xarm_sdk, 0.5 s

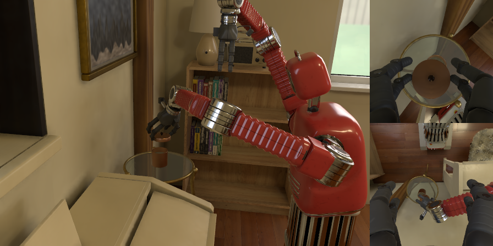R 417 -70 1224, 0 0 -100, 0 100 0, 126, tips 18 -74 147, 18 74 147, -18 74 147, -18 -74 147. L 676 -137 908, 41 -39 -82, -69 -72 0, 70, tips 19 43 146, 18 -43 146, -18 -46 146, -18 46 146. Camera 400 1224 1432, 12 -94 -33, -99 -14 3
right.set_servo_cartesian([417.1, -70.3, 1223.9, 180.0, -0.1, -180.0])
right.set_gripper_position(850)
right.move_thumb(18.4, -73.8, 146.7)
right.move_index(18.4, 73.6, 146.7)
right.move_middle(-18.4, 73.6, 146.7)
right.move_ring(-18.4, -73.6, 146.7)
left.set_servo_cartesian([676.4, -136.9, 907.8, -179.9, -34.7, -43.6])
left.set_gripper_position(472)
left.move_thumb(18.8, 43.3, 146.4)
left.move_index(18.4, -42.6, 146.2)
left.move_middle(-18.4, -45.9, 146.4)
left.move_ring(-18.4, 46.0, 146.3)

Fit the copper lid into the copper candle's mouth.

right.set_servo_cartesian([417.1, -70.1, 1223.8, 180.0, 0.0, -180.0])
left.set_servo_cartesian([671.1, -162.4, 864.8, -180.0, -35.0, -44.7])
left.move_thumb(18.8, 43.5, 146.4)
left.move_index(18.4, -43.0, 146.2)
left.move_middle(-18.4, -17.8, 142.4)
left.move_ring(-18.4, 18.0, 142.3)
